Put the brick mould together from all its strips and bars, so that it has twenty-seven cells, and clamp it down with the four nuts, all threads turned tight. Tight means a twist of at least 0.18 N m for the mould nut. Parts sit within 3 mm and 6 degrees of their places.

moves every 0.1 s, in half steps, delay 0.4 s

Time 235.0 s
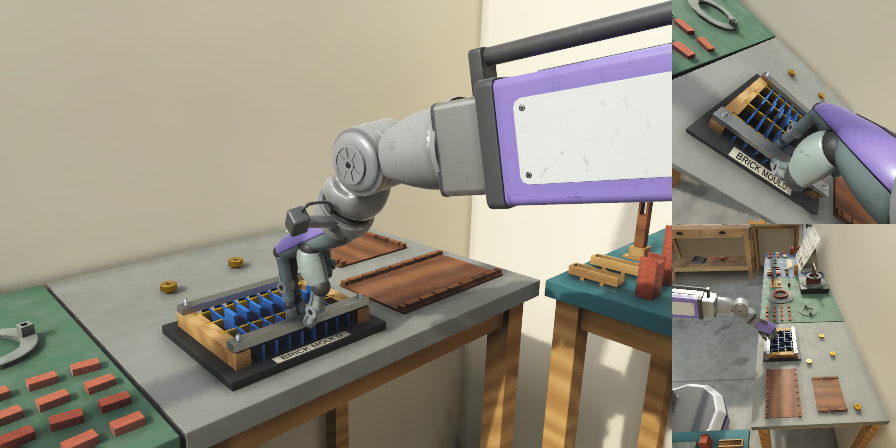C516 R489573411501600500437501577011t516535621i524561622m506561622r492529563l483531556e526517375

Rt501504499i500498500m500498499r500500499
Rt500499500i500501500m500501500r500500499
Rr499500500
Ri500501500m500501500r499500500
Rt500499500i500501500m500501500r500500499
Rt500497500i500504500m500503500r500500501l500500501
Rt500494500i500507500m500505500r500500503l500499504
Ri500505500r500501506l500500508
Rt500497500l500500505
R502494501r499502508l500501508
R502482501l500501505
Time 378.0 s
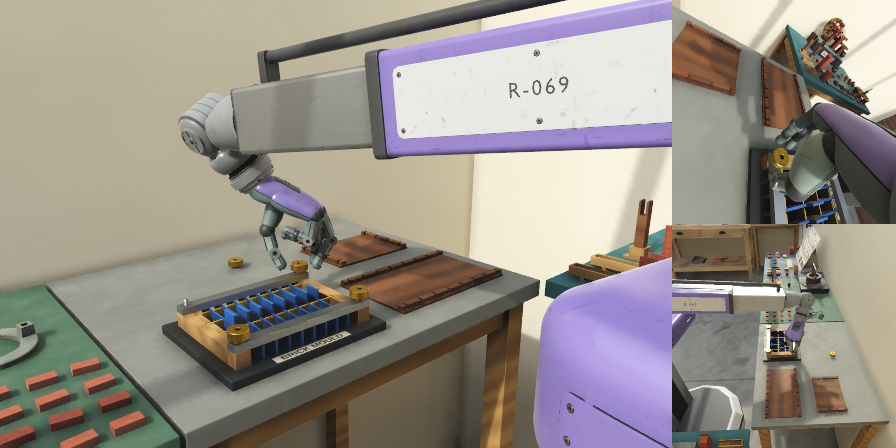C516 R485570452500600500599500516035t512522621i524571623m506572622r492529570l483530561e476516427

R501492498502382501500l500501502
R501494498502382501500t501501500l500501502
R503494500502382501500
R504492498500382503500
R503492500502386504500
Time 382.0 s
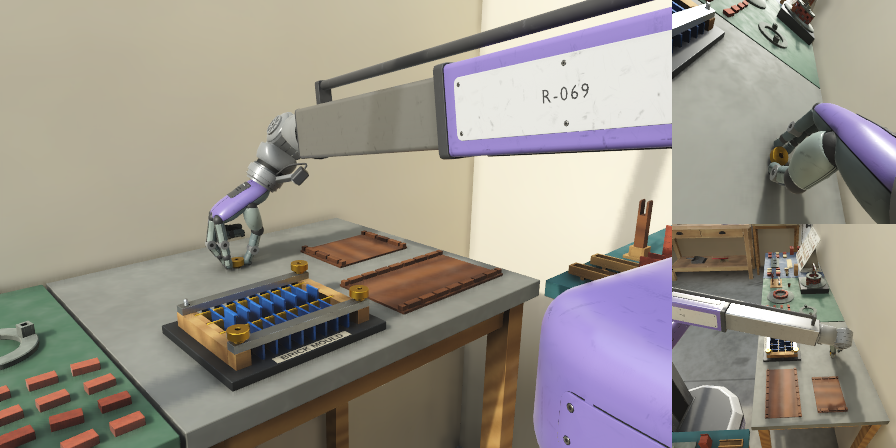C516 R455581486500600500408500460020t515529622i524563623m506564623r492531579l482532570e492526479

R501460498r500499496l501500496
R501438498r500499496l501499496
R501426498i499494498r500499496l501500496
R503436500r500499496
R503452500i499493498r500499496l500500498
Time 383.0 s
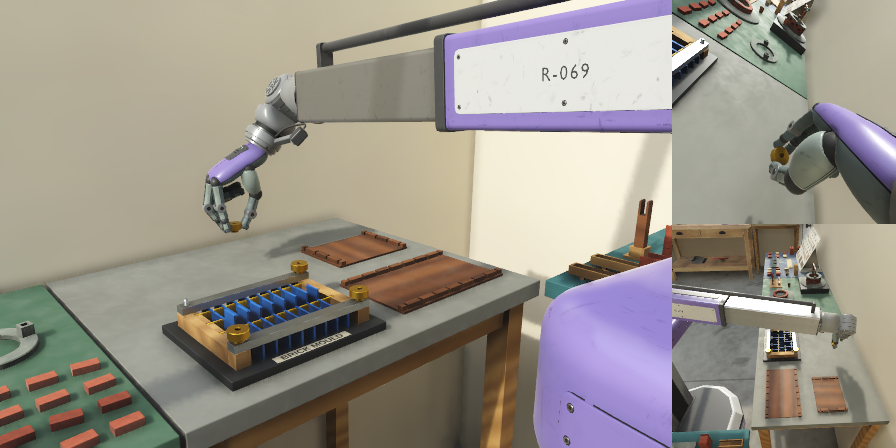C516 R455564486500600500408500460017t515530622i524561622m505563623r492528568l484531558e492512479

hold
R502496497500498500500
R500496487500494500500
R499498474502488501500
R500498457502478501500r499501498
R499498442500470500500
R498496433498466499500
R497496428500462500500
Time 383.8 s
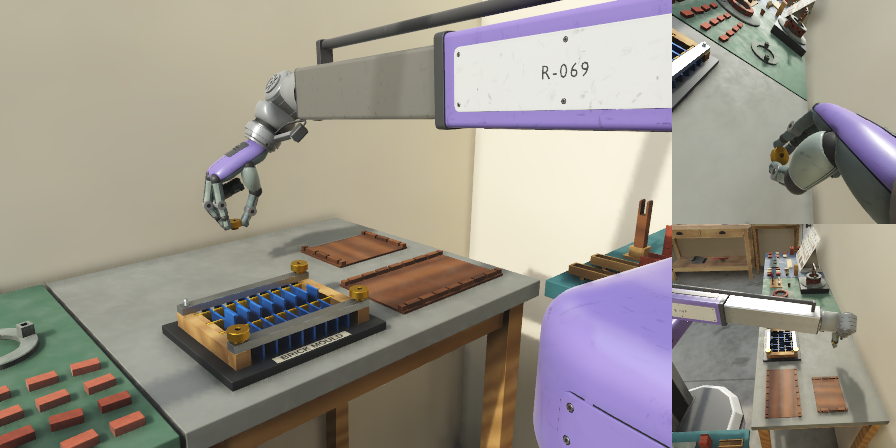C516 R455563485500600500409500459017t515530622i524561622m505563623r492528565l483531557e492511478

R497496425500462500500
R498498426498462499500
R497498425498462499500
R497498428500462500500
R497498425500462500500
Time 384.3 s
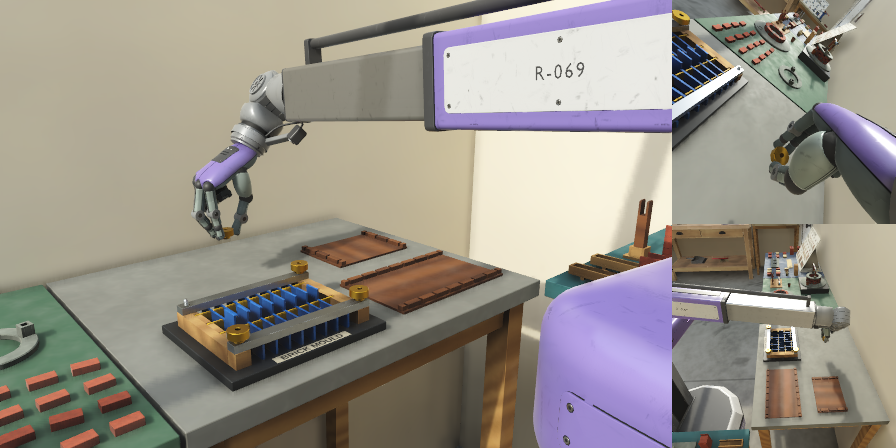C516 R454563470500600501423500436017t515530622i524561622m505563623r492529565l483531557e487511470

R497496428498464499500
R497496425497462500500
R498496426499462502500
R498498426500462500500
R497498428500464500500
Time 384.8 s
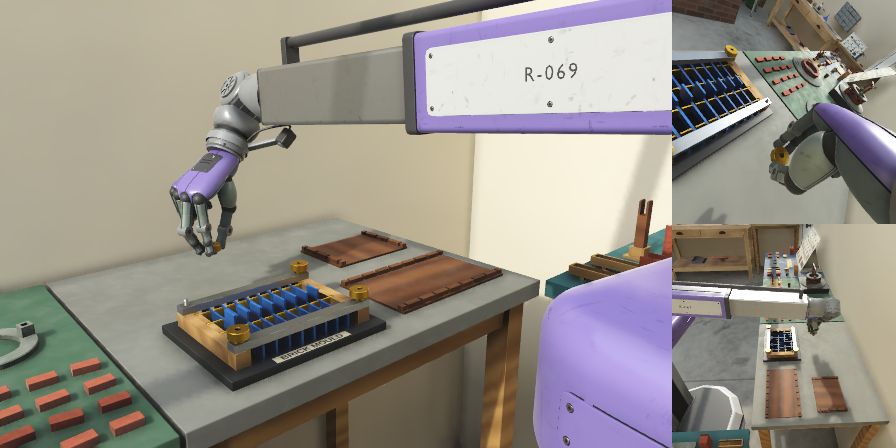C516 R453564451500600501449501414017t515530622i524561622m505563623r492529565l483531557e480511457

R496500432498466499500
R499502439498470499500
R500510457500478500500
R502518477500488500500
R503514492
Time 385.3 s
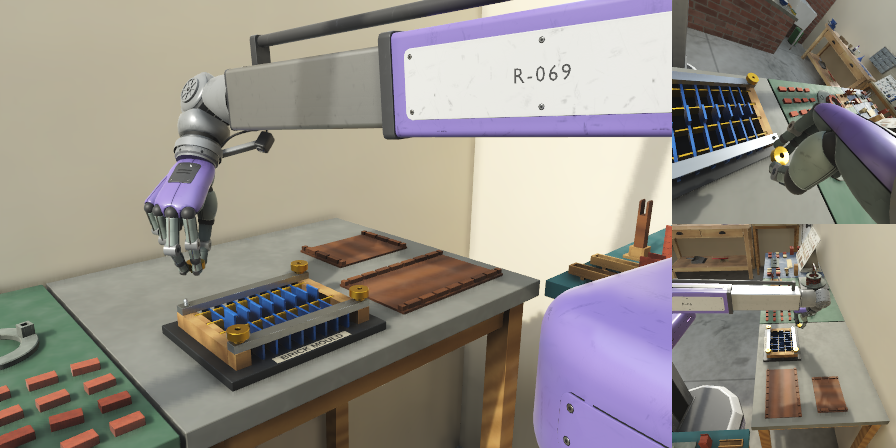C516 R451563434500600501477501403017t515530622i524561622m505563623r492529565l483531557e471511442

R501506498
hold
hold
hold
R503498500500496500500
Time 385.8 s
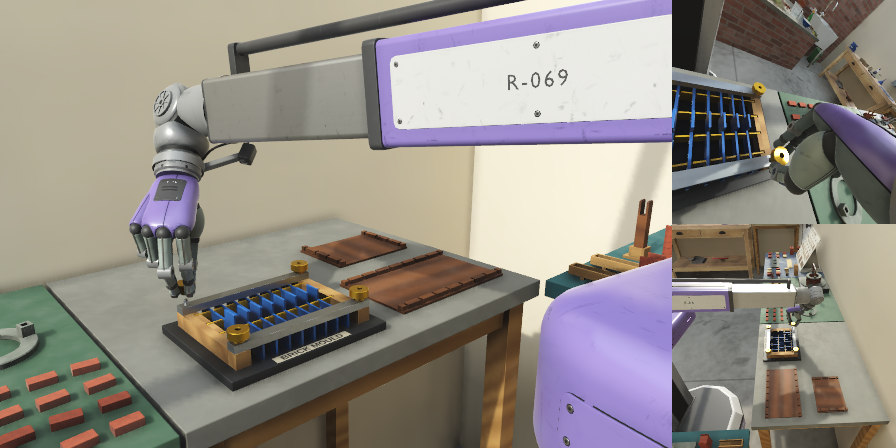C516 R451567422500600501497501400017t515530622i524561622m505563623r492529565l483531557e467514433

R503500500500492500500
R503504500500492500500
R503506500500494500500
R503508500
R503506500
R503504500
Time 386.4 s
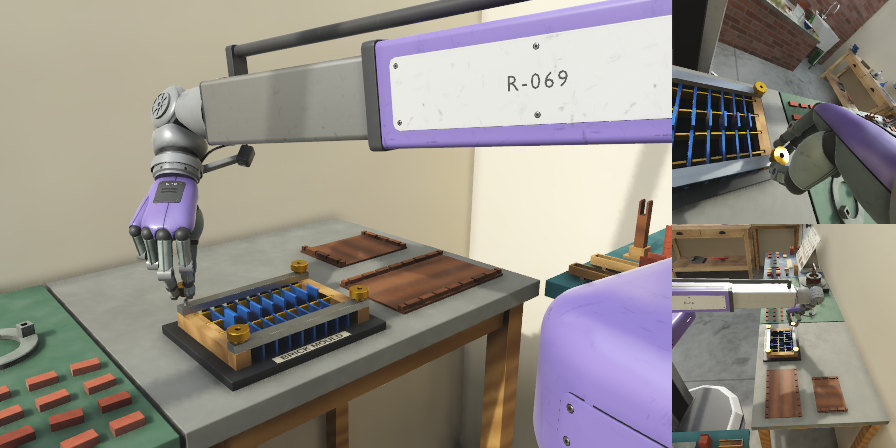C516 R450567422500600500500500400017t515530622i524561622m505563623r492529565l483531557e466514433

hold
hold
R502500501500544500500
R502500501500588500500
R504498501499610502500t501513496i498491498m501492497
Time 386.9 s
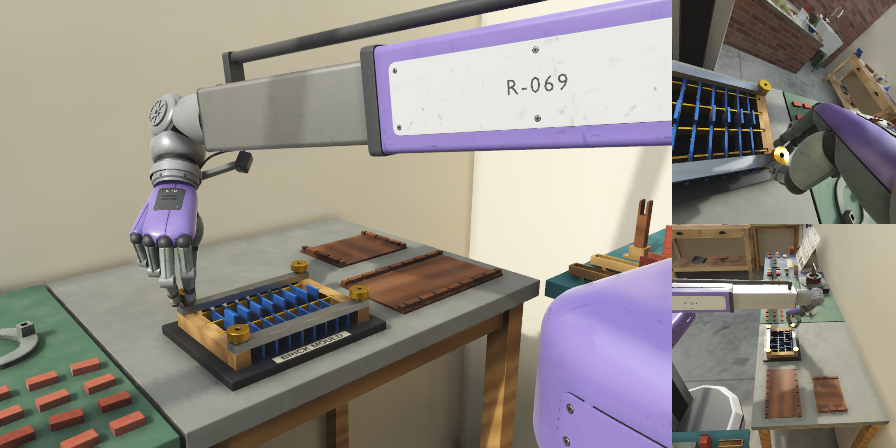C516 R450569422500600500502500400017t515530621i524562623m505563623r492529565l483531557e465516433

R503498500499612502500
R503498500500614500500
R503498500502612501500
R504498501502612501500
R504498501502614501500t502511496i498493498m500493497
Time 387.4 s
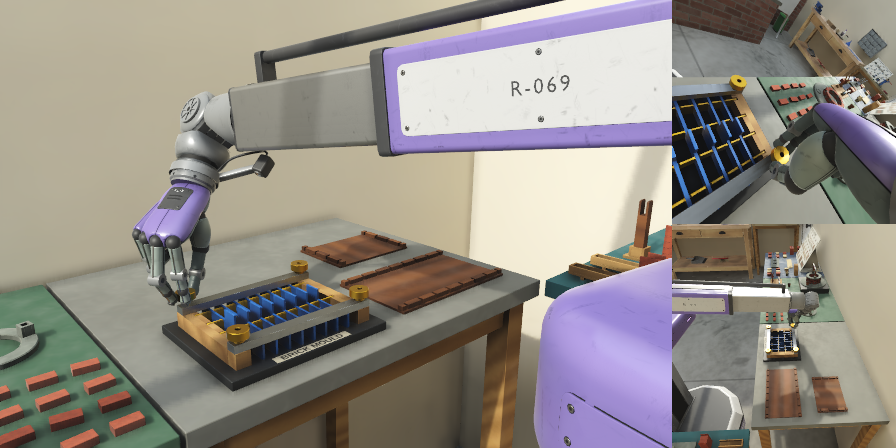C516 R450570422501600500464500407017t514531621i524562623m505563623r492529565l483531557e477516432

R504498501502612501500t502510497
R504498501502612501500m500494498
R503498500503608500500t502512496i498491498m499491497
R503498500503604500500t502513496i498490498
R503498500503602500500
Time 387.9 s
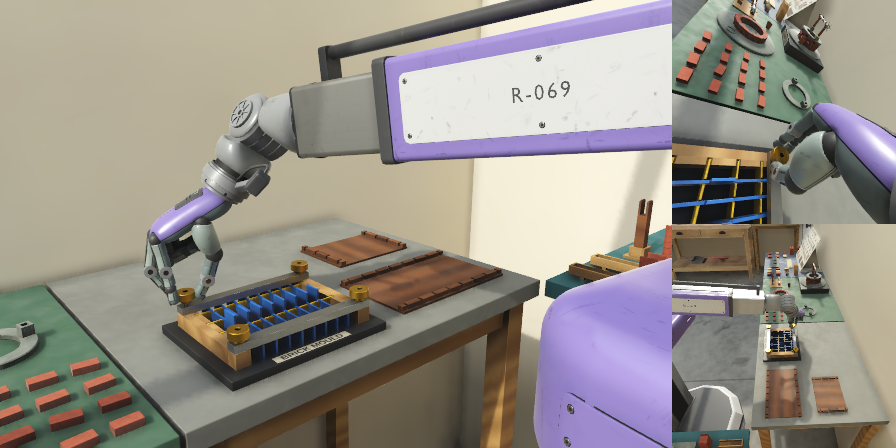C516 R450570422501600499400501490017t514531621i524562623m507563623r492529565l483531557e495515412

R503498500503606500500t502512496
R503498500503608500500t502511497i498492498m500493497
R503498500503612500500t502510497i498493498m500494497
R503496500501612498500t502509498m500495498
R503496500500612497500i498494498
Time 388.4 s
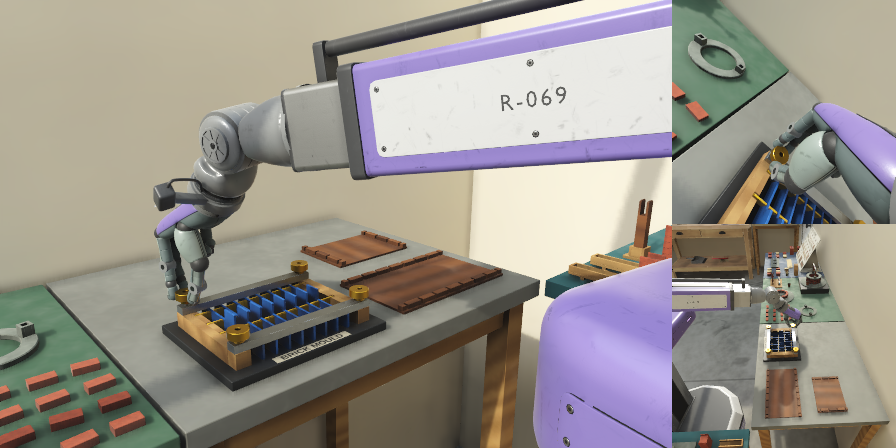C516 R450570422500600498434501576017t515531621i525562623m506563623r492529565l483531557e492515391

R503496500500612497500t502509497
R503496500500612497500t501508498i498495499
R503498500500610497500t501504499i499498499m500498499r500500499
R502496501500610497500t500501500i501500500m500501500r500499500
R500496500500548497500t500499500r499500500
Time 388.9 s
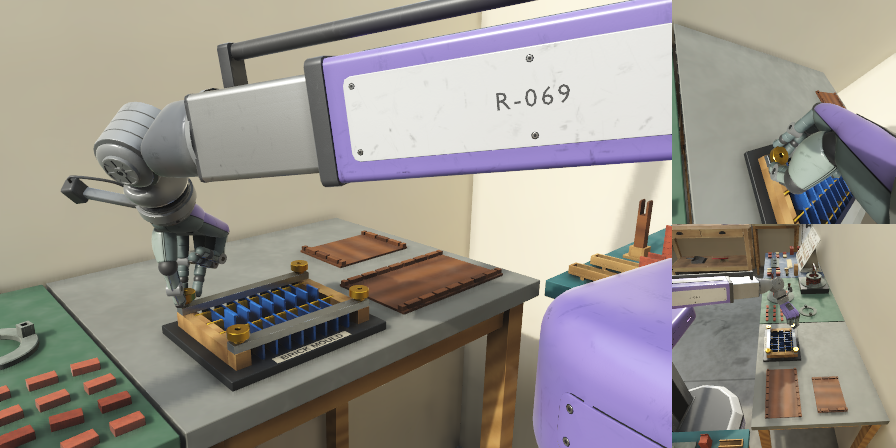C516 R450569423499600499527501596017t515530622i524561623m506563623r492529565l483531557e470515384

R502498501498464499500i500501500m500501500r500500499
R504498498498406499500r500501499
R504498498500390500500t500498500i499502501m500501500
R501498498500386500500t500495500i500506501m500505500r500500502l500500502
R503498500502386501500t500495499i500507500r500500503l500499505
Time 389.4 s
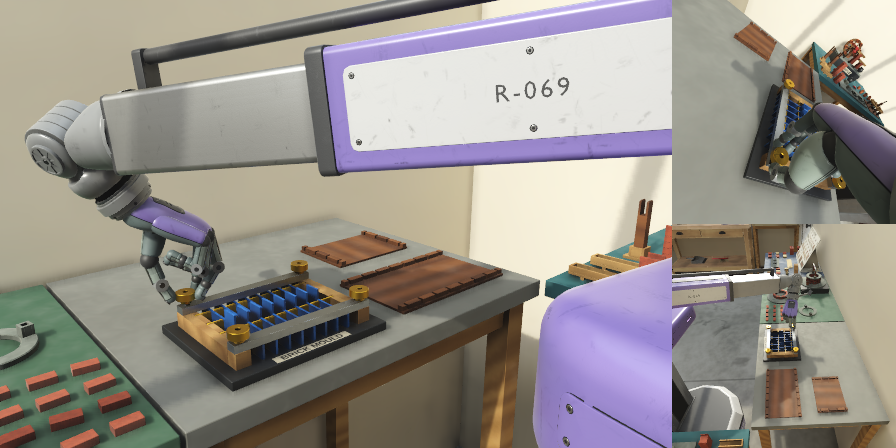C516 R450569423500600501590500544020t515529622i525563623m506565623r492528565l483531557e450516396

R503498500500386503500t500497500i500505500r500499506l499501507
R503498500500386503500t500501500r499502508l500500507
R503496500500388503500r499502507l500502508
R503496500500392503500l500501506
R503498500500396503500r500501503l500502505
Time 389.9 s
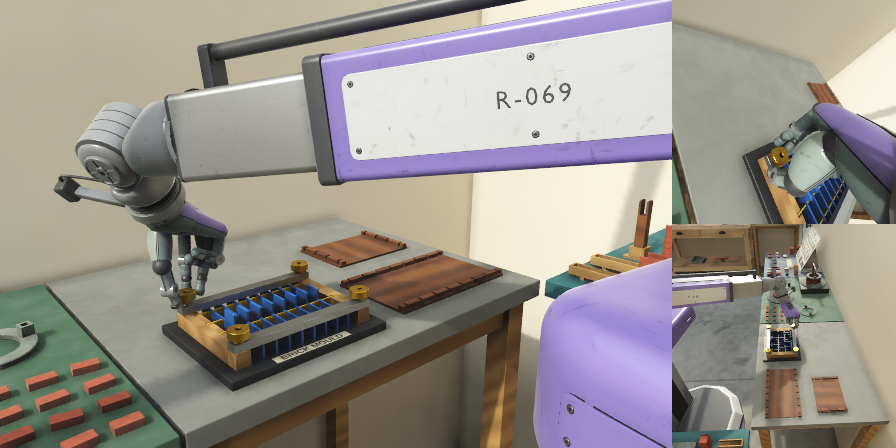C516 R450569423501600499520500598029t515524622i524568624m506569623r492529567l483530559e471515384

R503498502500396503500r500501502l500501502
R503498502500394503500l500501502
R500496503500392503500
R500496503498390503500
R500496503498388503500l500500501
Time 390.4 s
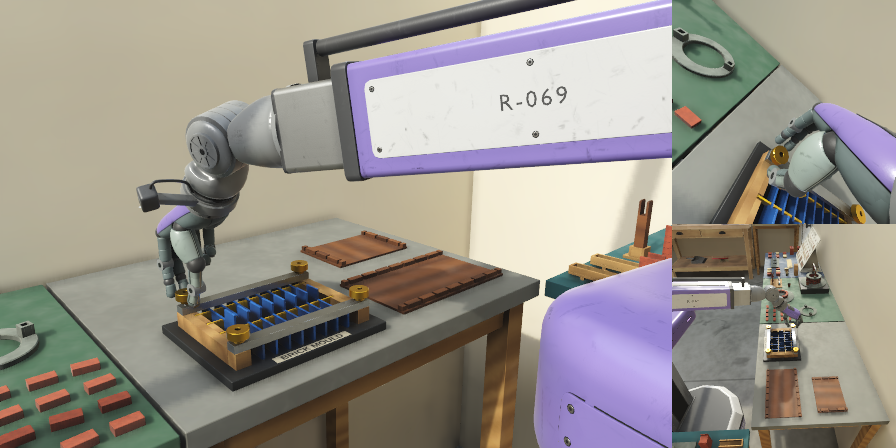C516 R450569422501600499430501571030t515525622i524570623m506570623r491531577l482532568e493515391

R500496503498386503500
R502496501499386502500
R502496501497388500500
R502498501497388500500
R502498501497388500500t500504500i499494500m500497500
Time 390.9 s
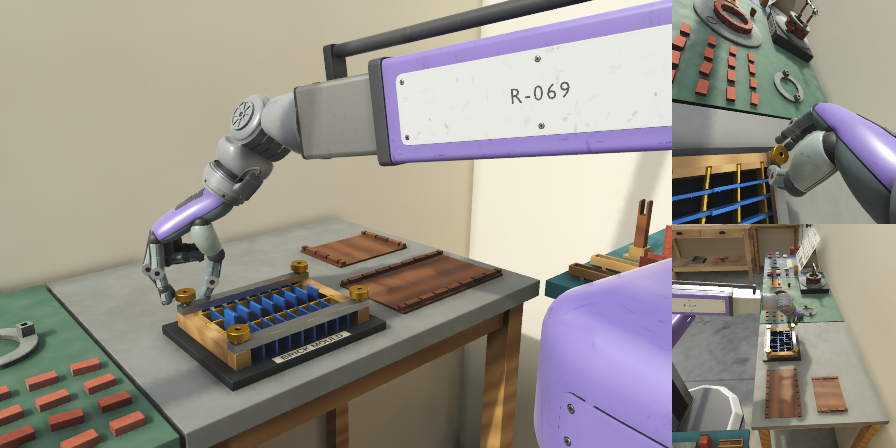C516 R451569422501600500400501493030t515525622i524570623m506570623r491532578l482532570e495515413

R502498501498386499500t500505500i499493500m500495500
R502496501498408499500t500505500i500493500m500495500
R500496500498450499500t500505500m500495500
Rt500503499i500497499m500498499r500499499
Rt501509497i499494499m500497498r500499496l501499497
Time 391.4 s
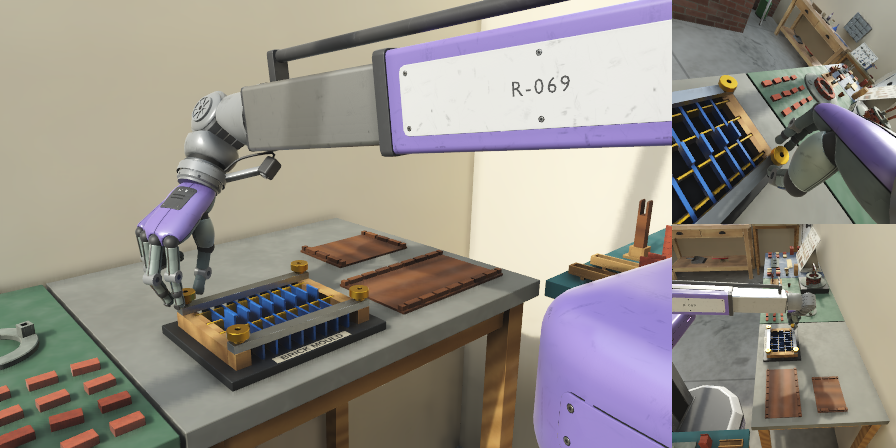C516 R451569423500600500452500412030t515525622i524570623m506570623r491532578l482532570e476516432

Rt501514495i498492498m500494497l502499496
R500498500500520500500r500499496
R501498498500562500500t501514495i499491498m500492497r500499496l502500496
R503498500502596501500r500499496l501499496
R503496500500610503500r500499496l501499496
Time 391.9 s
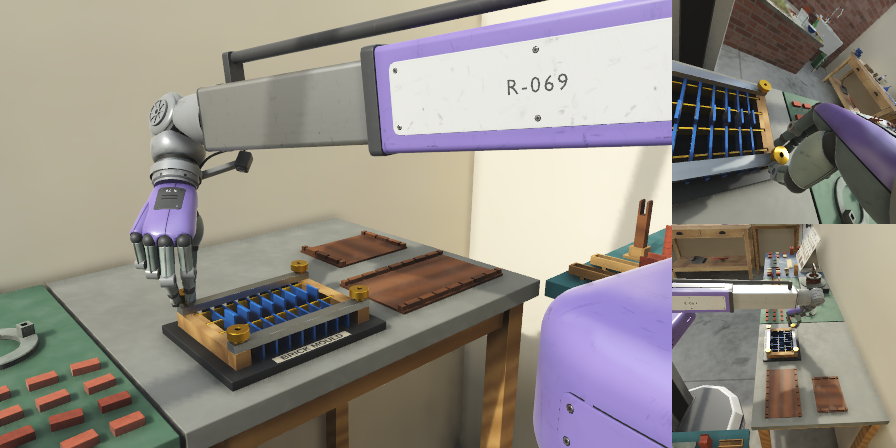C516 R450569423500600500502500400020t515530622i524563623m506565623r491531578l482532570e465516434

R502496501500610503500r500499496l501499496
R502498501499612502500r500499496l501500497
R502498501500610500500r500499496l501500497
R503498500502612501500m499493498r500499496l500500498
R502498501502610501500
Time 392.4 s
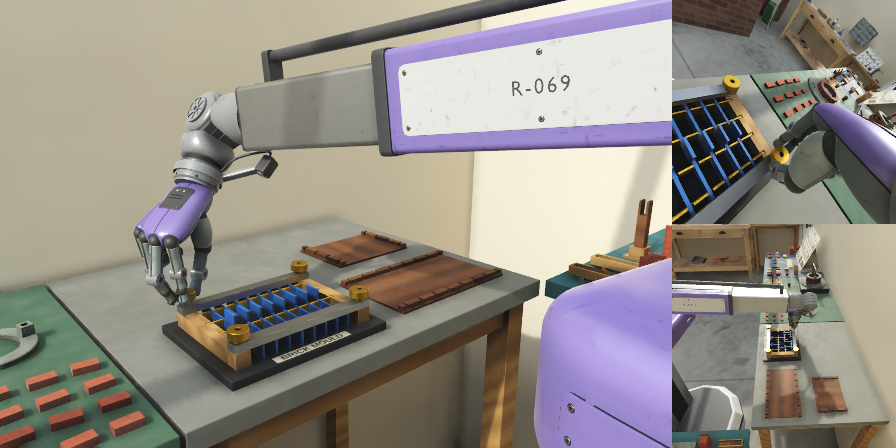C516 R450569423501600500447500415017t516531622i525562623m506564622r492530572l483530563e479516431

R502498501502610501500r500500496l500501499
R502498501503610500500
R502498501503606500500
R502498501502604501500
R502498501502604501500t501512496i498493498m500494498r500501497
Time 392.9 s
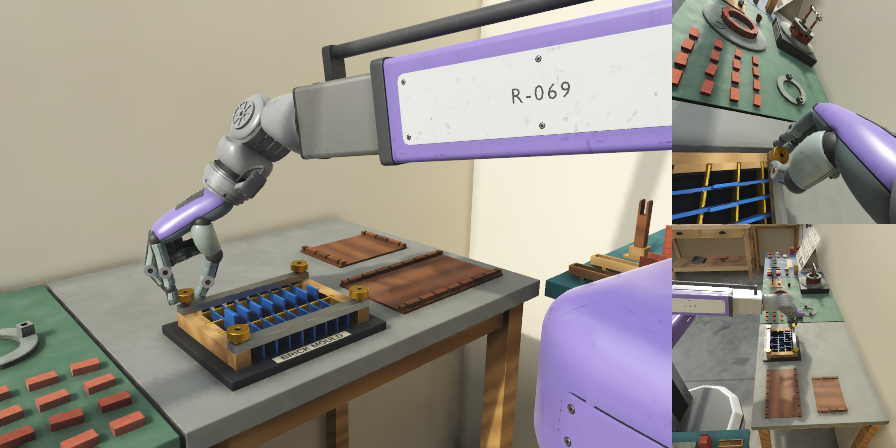C516 R450569422501600499401501488017t515531622i525562623m506564623r492528567l484530558e496515410

R502498501501606498500
R502498501501610498500
R503498502501612498500t502514495i498492498
R503498502501612498500
R503498502501614498500
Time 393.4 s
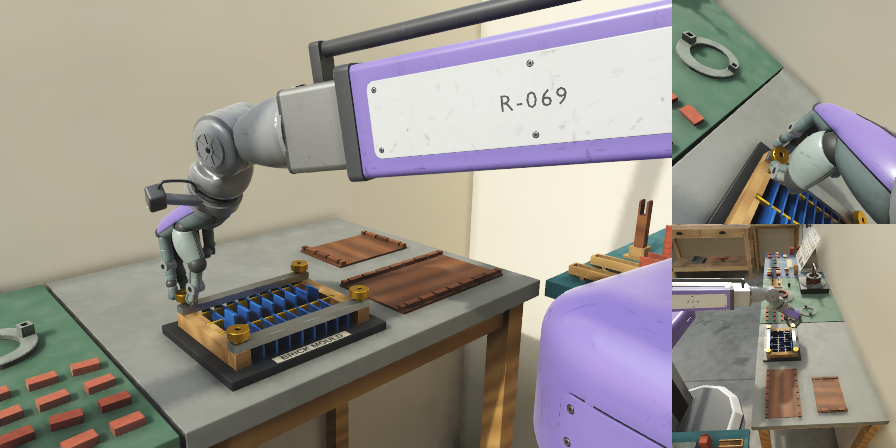C516 R450569422500600499433501574017t515531622i525562623m506564623r492528565l483531557e491515389

R504498501501612498500
R504498501498614499500t501510497i499495499m500496498r500500499
R503498500498614499500t500503499i500499500m500499500l501500500
R503496500497592498500t500500499i500501500m500501500r499500500l500500499
R503496500497514498500t500499500m500501500r499500500l499500500
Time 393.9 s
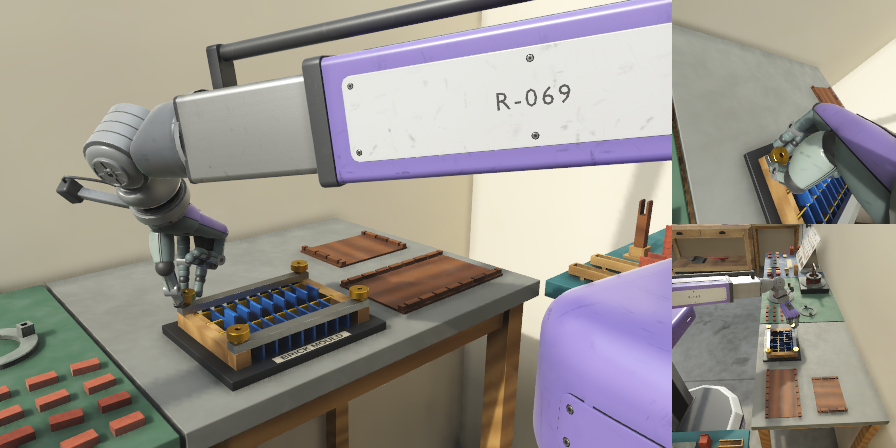C516 R450570423499600500534500594017t515530622i524562623m506564623r492529564l483531557e468516384

R503498500497436498500i500501500m500501500r500500499l500500501
R504498498498396499500t500499500i500501500r501500500
R503498500500388500500t500497500i500504500m500503500
R503498500499386502500t500497500m500504500
R503498500499388502500i500503500r499500500
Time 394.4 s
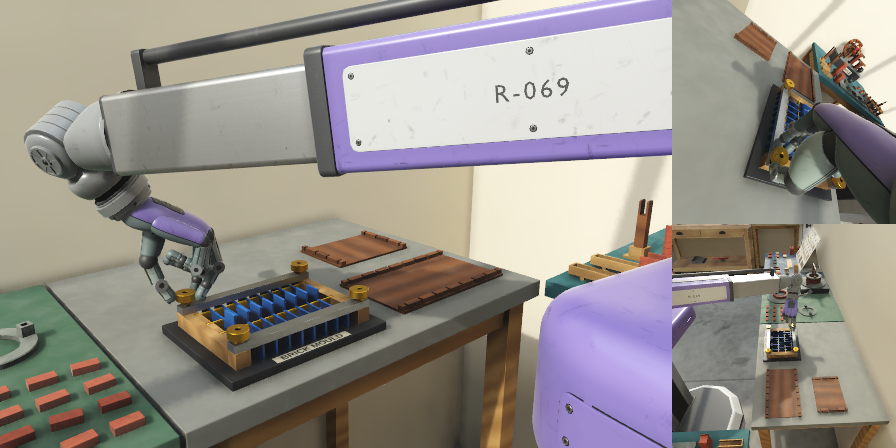C516 R450569423500600501590500543020t515529622i524563623m506565623r492529564l483531556e450516395

R503498500500388503500i500503500r499499505l500500502
R503498500500388503500r499501510l500500509
R503498500500388503500m501501500l500500506
R503498500500392503500r499502507l500501509
R504498501500394503500i499501500r499502504l499502507
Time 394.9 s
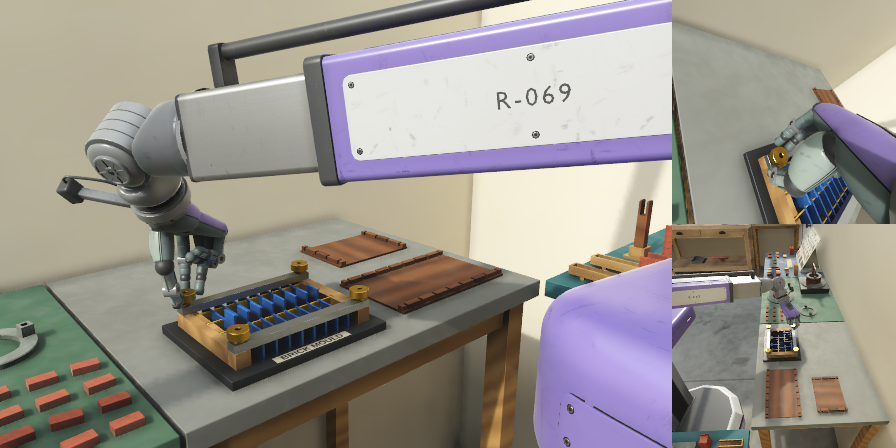C516 R450569423501600499511501599028t515525622i524567623m506569623r493529564l483531557e473515384

R503498502500398503500r500501503
R502496504499394504500
R500496503498390503500
R500496503498388503500
R502496501498388503500
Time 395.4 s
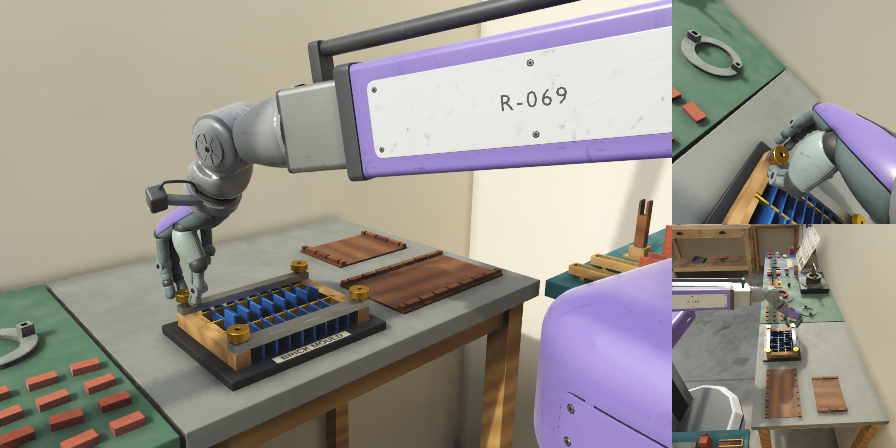C516 R450570422501600499431501572030t515525622i524569623m506570623r491530575l483531566e494515393

R502496501498386503500
R500496503499386502500
R500496503499386502500
R502496501497388500500t500501500m500498500l500500501
R502496501497388500500t500504500i500496500m500495500
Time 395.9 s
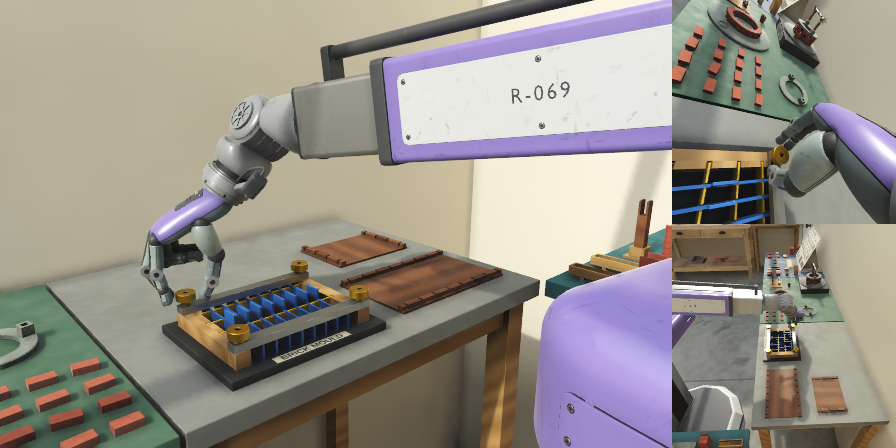C516 R450570422501600500401501486030t515525622i523570623m507570623r492531578l482533570e494516415

R502496501498390499500t500505500m500494500
R502496501498422499500t500505500i500496500m500494500
R500496500t500504500i500496500
R502496501497492500500t500502499i500499500m500498499
Rt500508497i500498499m500496497r500500497l501499498
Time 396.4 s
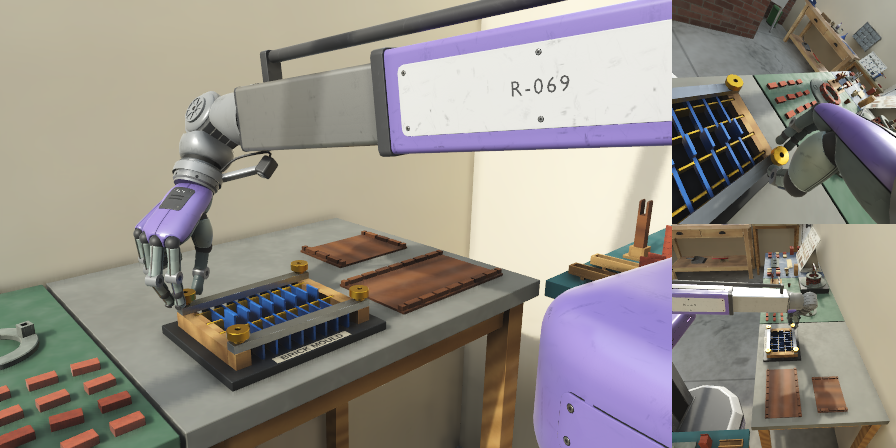C516 R450570422500600501468501405028t515526622i523569623m507568623r492531578l482532570e474516432

Rt501513495i499495498m499493496r500499496l502499496
R503498500500504500500t501514496i499494499m499492497r500499496
R503498500500536500500i499494499r500499496l502500496
R501496498500578500500t500508497i500496499m500494498r500499496l502500496
R501498498500604500500r500499496l501499496
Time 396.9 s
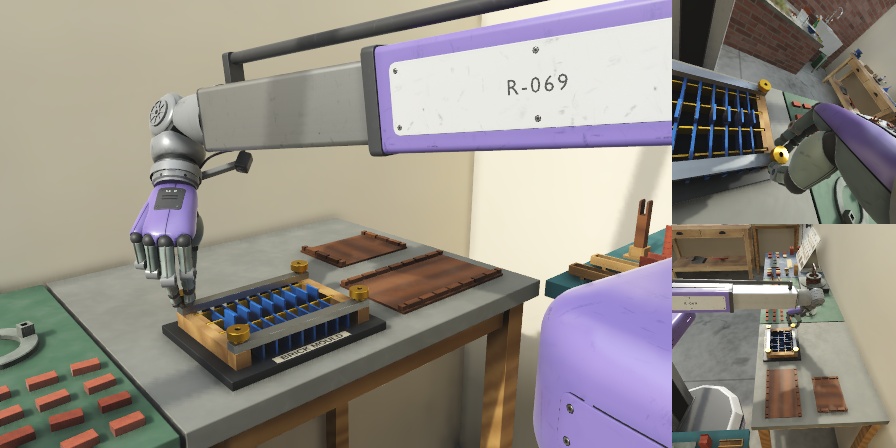C516 R450569423500600500503500400020t515530622i523565623m507565623r492531577l482532570e465516434

R501498498502610501500t500509497r500499496l501499496
R503496500502610501500t501512496i499496499m500493498r500499496l500499496
R503496500502610501500t501513496i499495499r500499496
R503498500502610501500r500499496l500500498
R503498500502612501500t501514496r500500496l500501498
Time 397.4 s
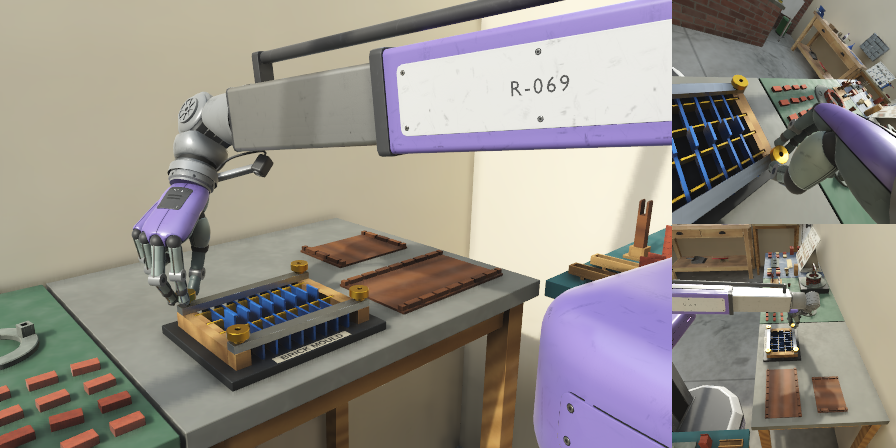C516 R450569423501600500467500406019t515530621i524564622m506564623r492530572l484531563e476516432

R503498500502612501500
R503498500502612501500
R501498498502608501500m499492497r500500497
R501498498503604500500
R500498500503602500500
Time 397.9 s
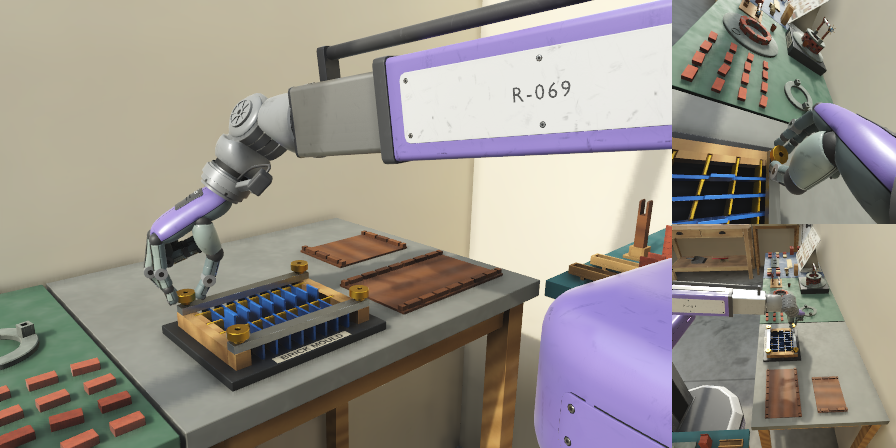C516 R450570423501600499401501486018t515530621i524564622m507564623r492528567l483530558e495515413

R502498501503604500500
R502498501501608498500
R502498501502610497500
R502498501502612497500
R502498501501612496500
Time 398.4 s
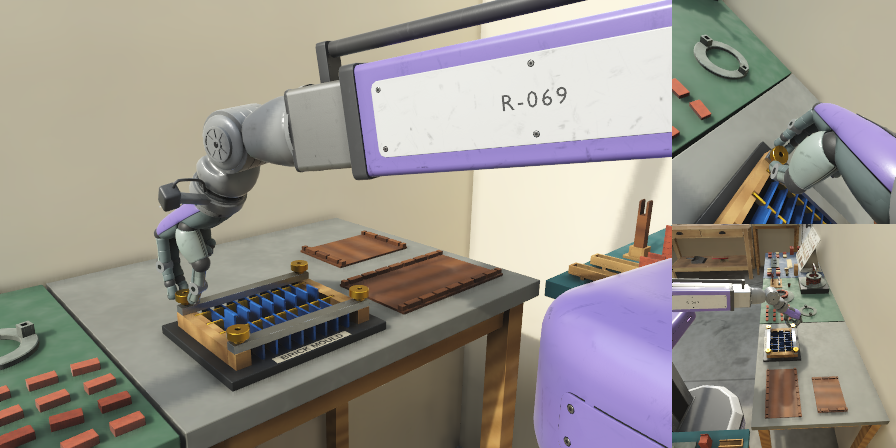C516 R450570422500600499432501573018t515531622i524564622m506564623r492528564l483531557e493515391

R503498502500612497500
R503498502500612497500
R502498501500614497500t501507498i499498500m500496499r500500499
R502498501498612496500t500501500i500501500m500501500r500500501
R502498501498564496500t500500499r499500500
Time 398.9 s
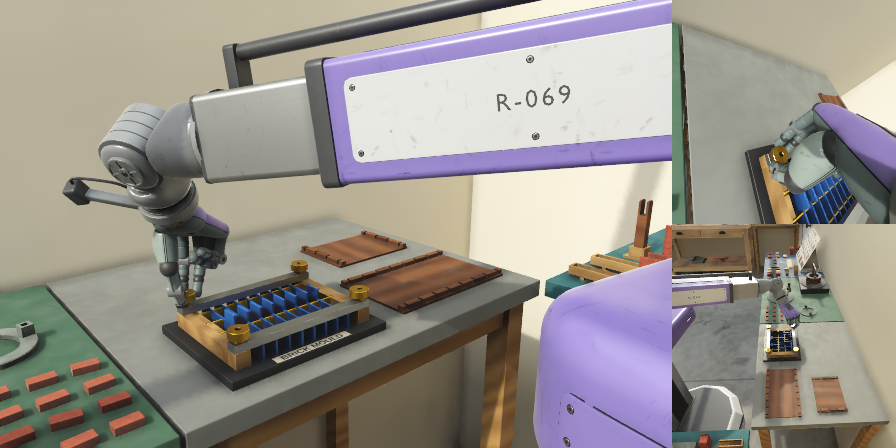C516 R450570422498600500513501599018t515531622i524564622m506564623r492528564l483531557e471516384

R502498501498480496500t500499500i500501500m500501500r500500499
R504496498500416497500i500502500m500501500r500500499
R504496498501392498500t500499500
R503498500501386498500t500497500i500503500m500503500
R503498500500386500500i500501500
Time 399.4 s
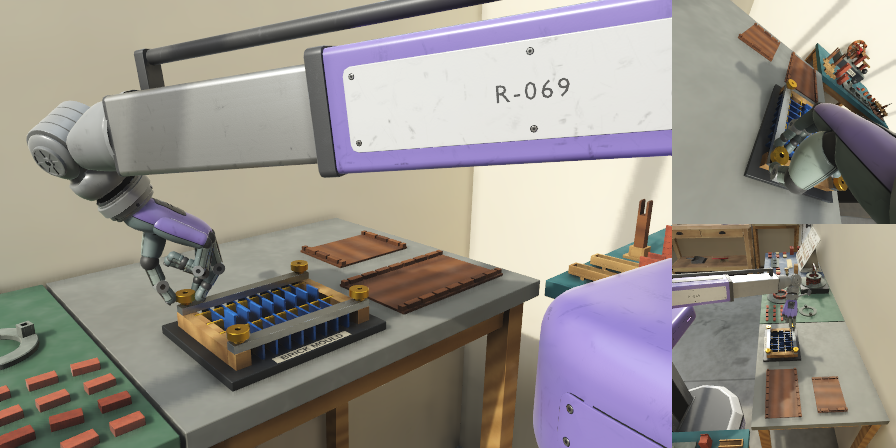C516 R450570423499600501590501544020t515529622i524564622m506565623r492528565l483531557e450516396

R503496500500388500500i500501500m500503500r500500503l500500502
R503496500502388501500i500501500r500500505l500500506
R503498500502388501500i500502501r499502508l500501510
R504498501502390501500r499501506l500500505
R504498501500394503500i500502500l500500505
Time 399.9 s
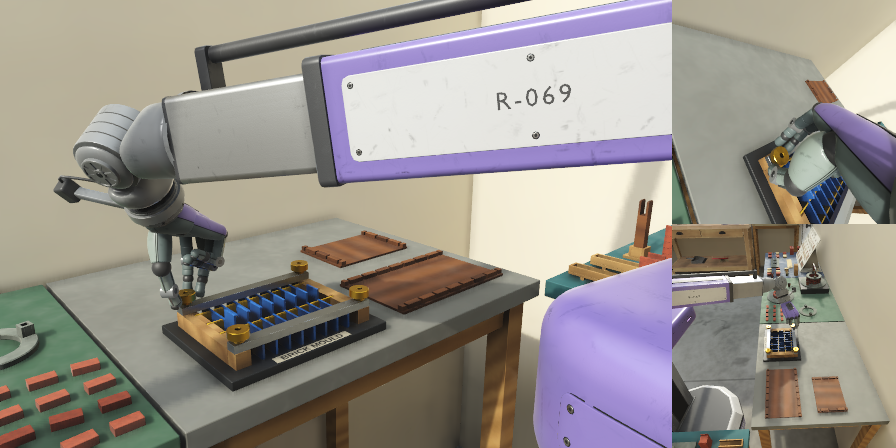C516 R450570423500600499533501595025t515527622i524567622m506567623r492528564l483531557e470516384

R503498502500396503500r500501503l500501506
R503498502499394502500r500501503
R500498503500392500500r500501503l500501502
R500498503499388502500l500501502
R502498501499388502500r500501501
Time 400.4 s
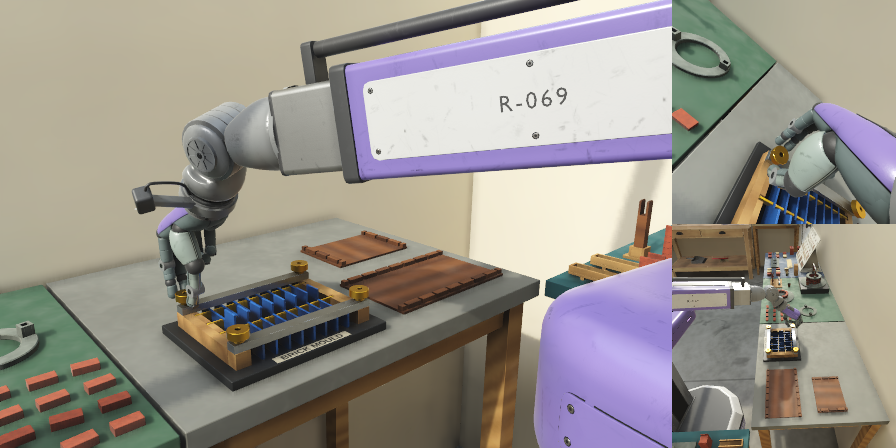C516 R450570422501600499433501574029t515525622i524569623m506570623r492529573l482531565e492515390

R502496501499386502500
R502496501499384502500
R500496503497384500500
R502498501497388500500
R502498501498386499500t500502500i500499500m500497500
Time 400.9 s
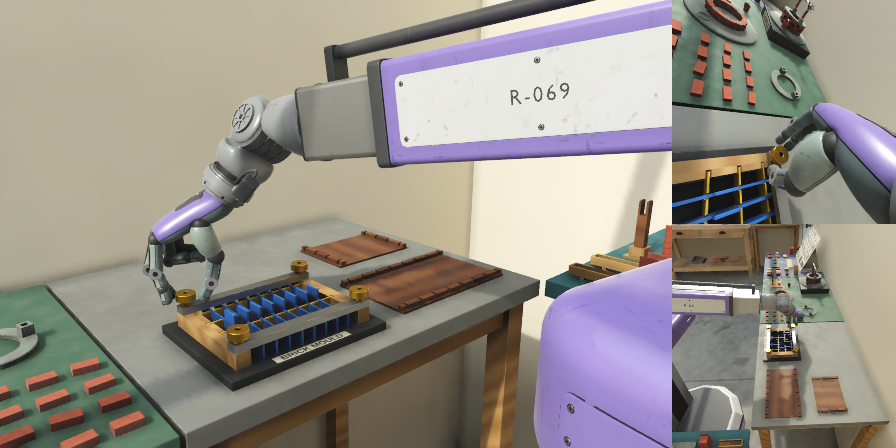C516 R451570422501600501401501488029t515525622i524570623m506570623r492531578l482532570e495516412

R502498501498386499500t500505500i500497500m500494500
R500496500497398498500
R500496500497440498500t500504500i500497500m500496500
Rt500499500i500497500m500499499
Rt500499500i500497501
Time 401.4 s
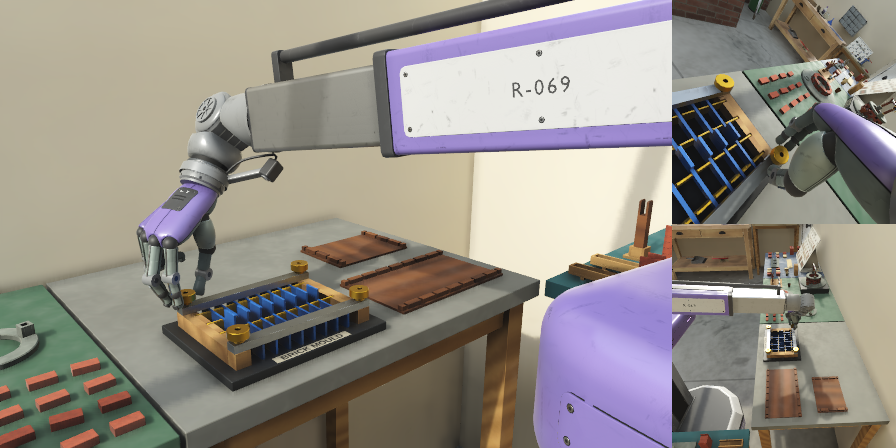C516 R450570423499600501456501410029t515526622i524570623m506569623r492532578l482532570e478516431

R503496500500498500500i500497500
Rt500505499i500500499m500497500r500499499
R503498500t501510497i499498499m500495499r500499496l501499497
R503498500500514500500t501512496i499497499m500493498l501499496
R503498500500554500500t501511497i499496500r500499496l502499496
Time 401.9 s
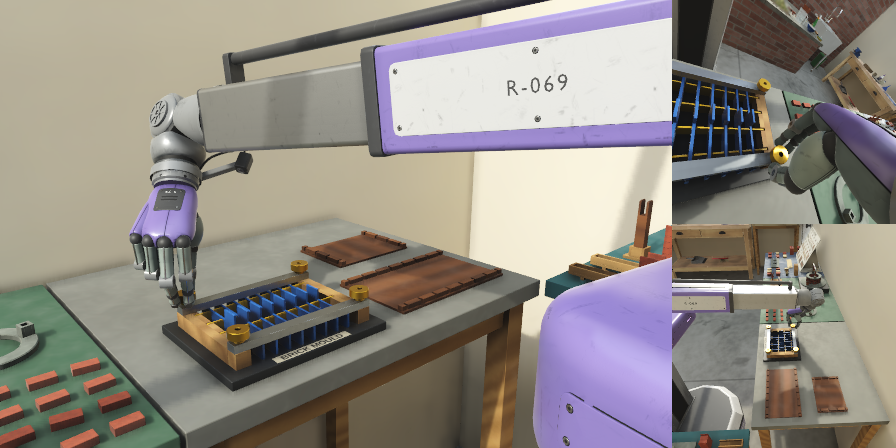C516 R450570423500600500502500400022t515528622i524566623m506565623r492532578l482532570e465516434

R503498500500590500500i500496499r500499496l502499496
R504498498500608500500t501511497i500495499m500493498r500499496l501499496
R504498498500612500500t502513496i499494498m500492497r500499496l501499496
R504498498499614502500r500499496l501499496
R503498500500612503500i499495499r500499496
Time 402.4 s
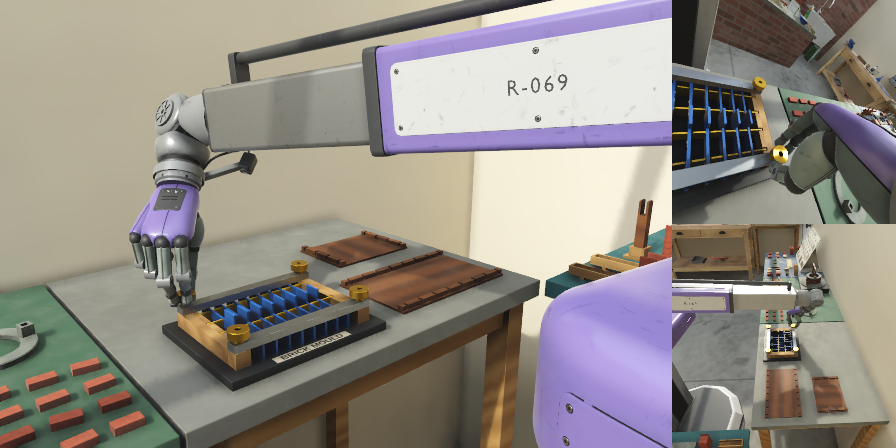C516 R450570423500600500494500400018t515531621i523565623m506563623r492531575l483532567e469516434

R503498500502612501500t502514495r500499496l500500498
R504498498502612501500r500499496
R504498498502614501500
R501498498502612501500r500500496l500501499
R501498498503606500500
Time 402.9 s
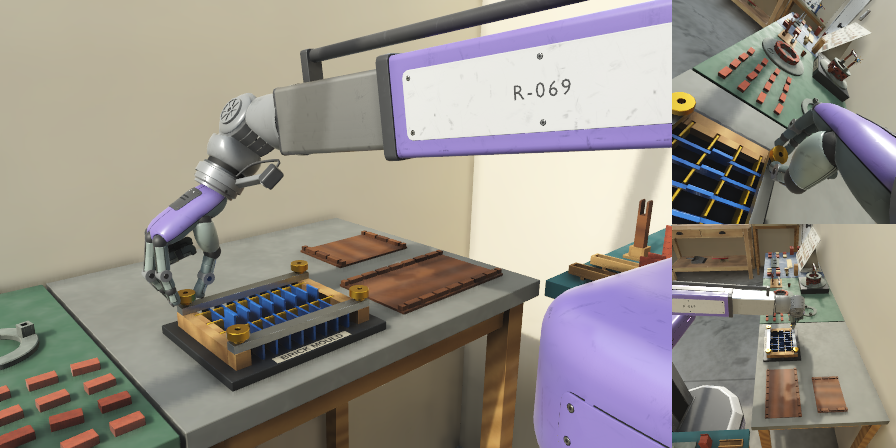C516 R450570423501600499410500456018t515530622i523564622m506562623r492529570l484530560e491516421

R501498498503602500500
R501498498503604500500
R501498498503606500500r499501498l501500500
R500498500503608500500
R500498500503610500500
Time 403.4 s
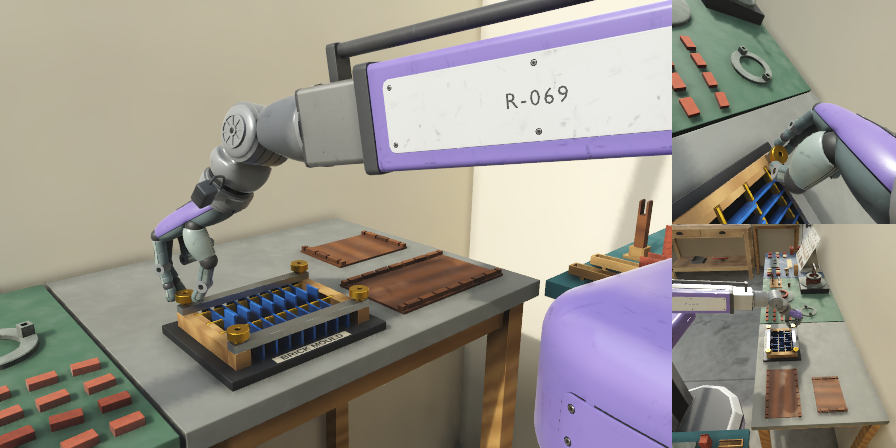C516 R451570423501600498414501550018t515531621i523564623m506563623r492528566l483530557e496515397

R500498500501614498500
R500498503501614498500
R500498503501612498500
R500498503500612497500t502511497i500496499m499494497l500500501
R500498503500612497500t501505499i500499500m500498499r500500499l500501500
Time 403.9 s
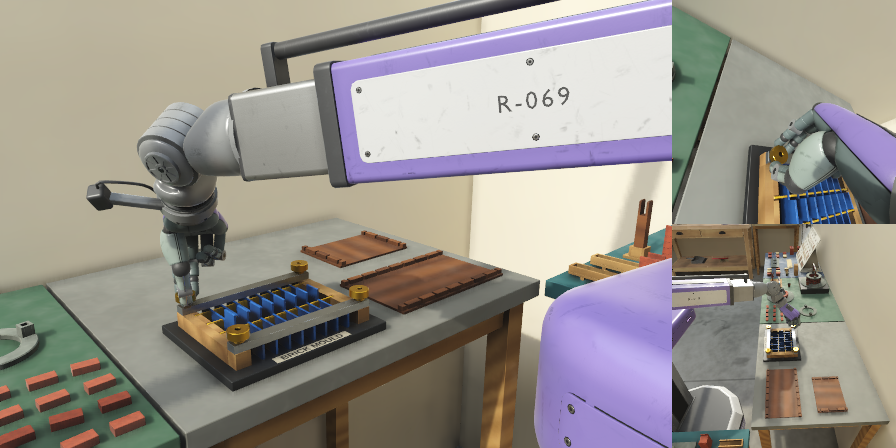C516 R451570422499600499490501600018t514531621i523564623m506563623r492529565l483531557e480516384

R502496501500602497500t500501500i500501500m500501500r501500500l501500500
R502496501500532497500t501500500r500500501l501500500
R502498501498450499500t501500500i500502500m500501500r499500500
R503498500498402499500t501500499m500501500r499500500
R503498500500388500500t500498499i500503500m500503500
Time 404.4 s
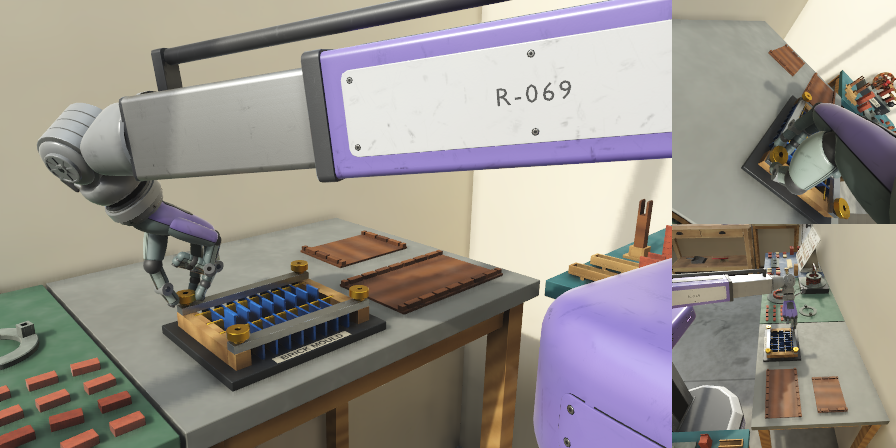C516 R450570422499600500572501569018t514530622i524564622m506562622r492529565l483531557e454516391

R503498500500386500500t500497499i500503500m500504500
R504498498502388501500t500497500i500501500m500503500
R503498500502388501500m500501500
R503498500500388503500i500501500m500502500r500500503l500499504
R503496500500390503500r500501506l500500509
